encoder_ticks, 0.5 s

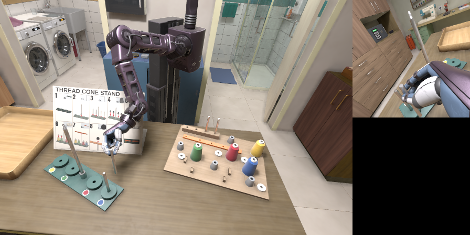R joints 32 113 -90 106 13 -59 -139, 182 -689 1012, 63 -63 -46, -74 -66 -11, 4, tips 13 30 105, 20 47 106, 6 47 105, -8 35 49, -18 34 45. Torso joints 713. Base. Camera 584 -936 1516, -41 67 -61, 82 57 7
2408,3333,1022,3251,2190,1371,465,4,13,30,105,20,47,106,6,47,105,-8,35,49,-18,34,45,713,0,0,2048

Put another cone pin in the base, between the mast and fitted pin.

2408,3345,1029,3260,2196,1373,457,0,15,37,103,19,41,104,5,45,104,-8,35,49,-17,35,45,701,0,0,2048
